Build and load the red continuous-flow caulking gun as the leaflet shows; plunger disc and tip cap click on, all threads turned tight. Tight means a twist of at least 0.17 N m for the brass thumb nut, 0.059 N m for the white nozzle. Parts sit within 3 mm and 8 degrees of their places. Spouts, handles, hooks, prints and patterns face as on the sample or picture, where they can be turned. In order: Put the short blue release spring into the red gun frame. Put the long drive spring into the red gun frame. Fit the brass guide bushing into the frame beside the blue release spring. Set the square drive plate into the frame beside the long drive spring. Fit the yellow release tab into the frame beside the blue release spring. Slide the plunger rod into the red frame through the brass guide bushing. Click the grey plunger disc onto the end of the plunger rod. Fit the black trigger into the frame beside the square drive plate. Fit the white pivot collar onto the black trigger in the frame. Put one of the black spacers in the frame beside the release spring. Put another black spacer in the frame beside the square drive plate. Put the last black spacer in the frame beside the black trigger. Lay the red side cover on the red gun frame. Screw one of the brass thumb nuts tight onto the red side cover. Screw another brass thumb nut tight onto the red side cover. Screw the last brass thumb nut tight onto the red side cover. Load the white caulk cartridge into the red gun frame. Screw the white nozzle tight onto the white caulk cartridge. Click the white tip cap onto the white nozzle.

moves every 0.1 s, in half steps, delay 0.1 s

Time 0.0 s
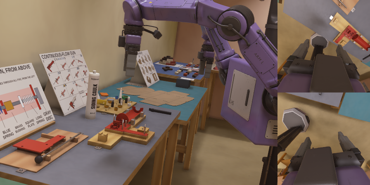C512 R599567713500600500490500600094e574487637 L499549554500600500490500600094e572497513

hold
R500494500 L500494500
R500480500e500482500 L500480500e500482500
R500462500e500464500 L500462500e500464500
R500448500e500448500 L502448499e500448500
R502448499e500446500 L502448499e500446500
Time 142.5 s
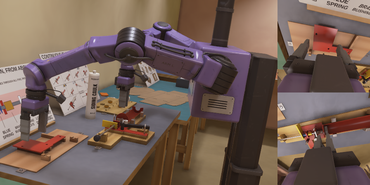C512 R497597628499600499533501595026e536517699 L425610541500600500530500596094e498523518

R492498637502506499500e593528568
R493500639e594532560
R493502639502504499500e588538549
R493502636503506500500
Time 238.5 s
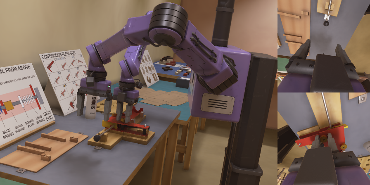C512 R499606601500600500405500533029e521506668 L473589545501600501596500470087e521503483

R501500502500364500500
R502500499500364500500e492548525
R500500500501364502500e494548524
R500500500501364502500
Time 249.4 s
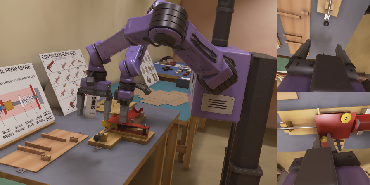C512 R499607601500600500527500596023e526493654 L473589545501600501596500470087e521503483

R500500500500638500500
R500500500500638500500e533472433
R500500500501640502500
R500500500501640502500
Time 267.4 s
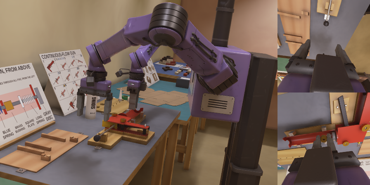C512 R509601633500600501475501403023e544515704 L473589545501600501596500470087e521503483

R533498399497454500500e433488428
R531498399497454500500e434492427
R532500401500454500500e435494422
R530502402500454500500
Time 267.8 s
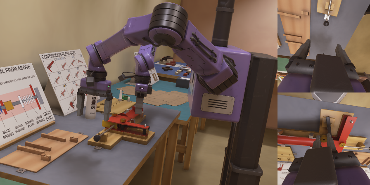C512 R515601616500600500503500400023e532512693 L473589545501600501596500470087e521503483

R530502402498458501500
R530504405497466500500
R524504420497478500500
R518504443499488498500
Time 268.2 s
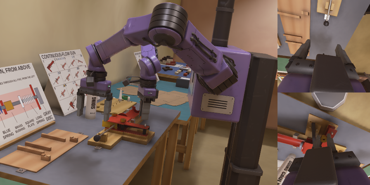C512 R520602599500600501527501404023e522512677 L473589545501600501596500470087e521503483

R507502468
hold
R500500497
hold
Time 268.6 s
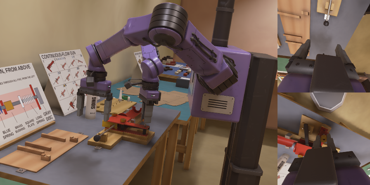C512 R522602594501600500530500405023e519512670 L473589545501600501596500470087e521503483

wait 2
R500502500
R500506500
R500510500
R501512502498500501500e497510500
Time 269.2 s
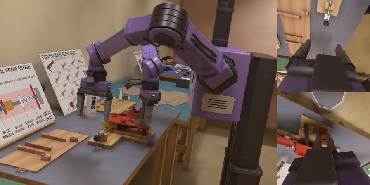C512 R522602594501600500530500405023e519512670 L473589545501600501596500470087e521503483

R501514502e496514501
R501514502e496514501
R500512500
R500510500
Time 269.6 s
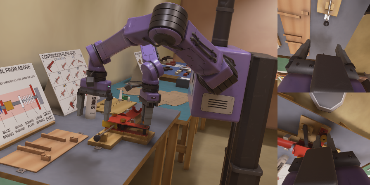C512 R522605594500600500530500405023e518514670 L473589545501600501596500470087e521503483

hold
hold
hold
R500500500500542500500
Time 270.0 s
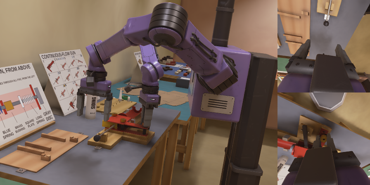C512 R522606594500600500530500405023e518515670 L473589545501600501596500470087e521503483

R500500500500586500500e507470484
R500500500500620500500
R500500500502628499500e511456473
R500500500502630499500
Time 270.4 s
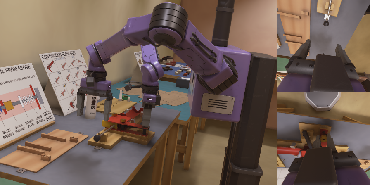C512 R522606594500600499492499400023e519510668 L473589545501600501596500470087e521503483

R500500500502632499500e517452468
R500500500500632500500
R500500500500632500500e522454461
R500500500503630500500
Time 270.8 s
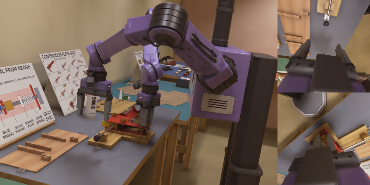C512 R522606594500600499424500435022e522502662 L473590545501600501596500470087e521503483

R500500500502632499500e525452455
R500500500502632499500
R499500498502632499500e532452450
R499500498502630499500
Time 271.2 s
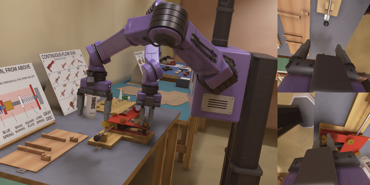C512 R522606594500600500400500507022e526493655 L473589545501600501596500470087e521503483

R499500498502630499500e538458445
R499500498500632500500
R499500498501632502500e544464443
R500500500501632502500
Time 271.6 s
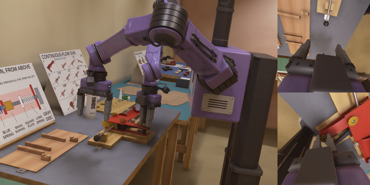C512 R522606594500600500433500575022e533486645 L473589545501600501596500470087e521503483

R500500500500630500500
R500500500500630500500
R500500500501630502500
R500500500501630502500e535486455
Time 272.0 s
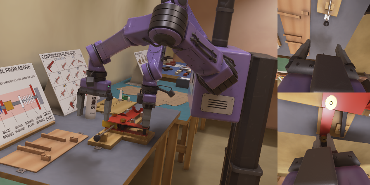C512 R522606594500600500505500600022e540480636 L473589545501600501596500470087e521503483

R500500500501630502500e520492473
R500500500501630502500e507498489
R500500500500632500500e506498492
R500500500500632500500
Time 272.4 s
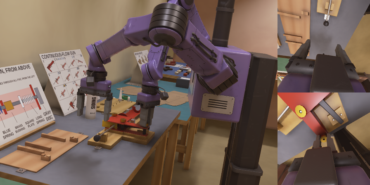C512 R522606594500600500574500568022e545479630 L473589545501600501596500470087e521503483

R500500500500624500500e524494472
R500500500500588500500
hold
hold
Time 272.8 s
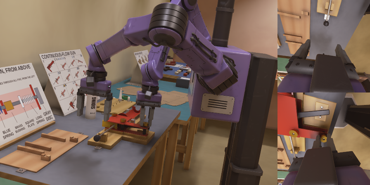C512 R522606594500600500600500502022e548478626 L473589545501600501596500470087e521503483

R500500500500502500500
hold
R500500500500502500510
R500500500500502500507
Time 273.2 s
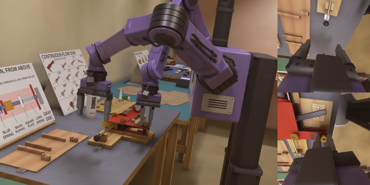C512 R522606594500600500600500496022e548478626 L473589545501600501596500470087e521503483

hold
hold
R500500500500492500500
R500500500500454500500
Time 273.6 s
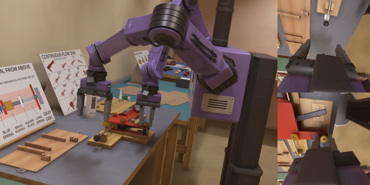C512 R522606594500600500600500495029e548478626 L473589545501600501596500470087e521503483

R500500500500412500500e470506536
R500500500500380500500
R500500500500368500500
R500500500500366500500e455518555
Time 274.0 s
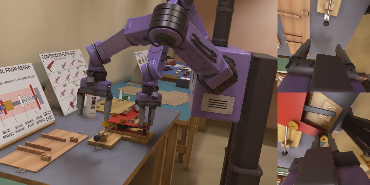C512 R522606594500600500590500544029e544479630 L473589545501600501596500470087e521503483

R500498500500366500500
R500500500500366500500e451530564
R500500500500366500500
R500500500500366500500e453540562
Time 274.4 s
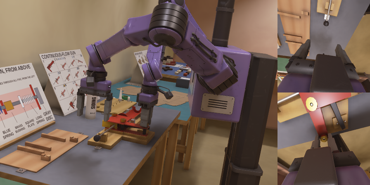C512 R522606594500600500531500595029e537482640 L473589545501600501596500470087e521503483

R500500500500366500500
R500500500500366500500e456546563
R500500500500366500500
R500500500500366500500e464552556
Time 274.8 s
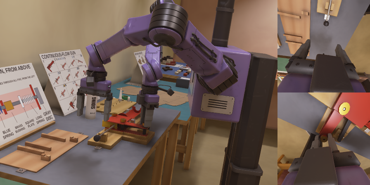C512 R522606594500600500453500588029e529489650 L473589545501600501596500470087e521503483

R500500500500366500500
R500500500500364500500e470554548
R500500500500364500500
R500500500500364500500e476554540
